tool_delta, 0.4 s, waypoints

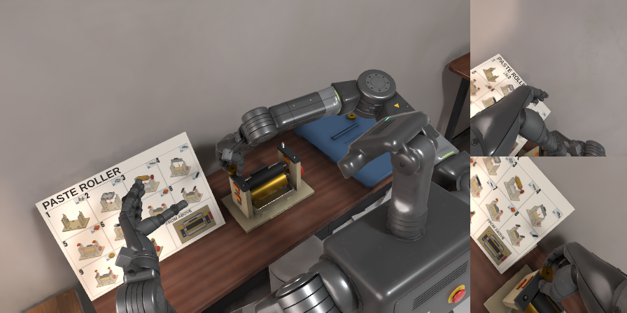R -104 836 821, 1 100 0, -76 1 65, 29, tips 16 25 124, 22 68 126, 4 69 126, -12 62 122, -28 64 110. L -232 641 570, 52 -6 85, 86 3 -52, 96, tips 15 12 123, 21 -106 124, 4 -106 125, -13 -107 122, -28 -104 102. Base. Camera 1002, -8 69 72, 99 11 0

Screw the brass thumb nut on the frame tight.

R501499500499500402503t500499500i499503500m500503500r500505500l500505500 L500500498500500500500 B500500500
